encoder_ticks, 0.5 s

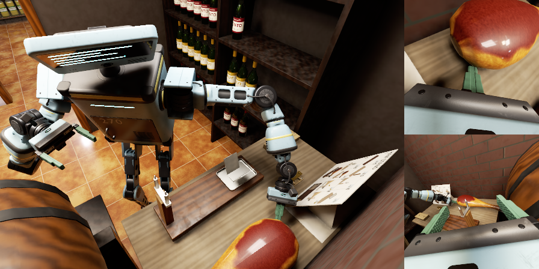R joints 62 24 -24 142 -117 68 15, 378 -16 434, 38 91 -16, 92 -39 -3, 110. L joints 107 101 -130 82 -10 22 -93, 355 679 53, 71 -10 -70, -13 -99 1, 0. Torso joints 460. Base. Camera 786 394 942, -71 -5 -70, -8 100 1
2758,2324,1778,3667,721,2826,2220,110,3268,3194,572,2980,1939,2297,992,0,460,0,0,2048

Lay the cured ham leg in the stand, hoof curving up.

2751,2329,1783,3663,729,2820,2212,110,3222,3176,619,2996,1985,2302,960,5,461,0,0,2048
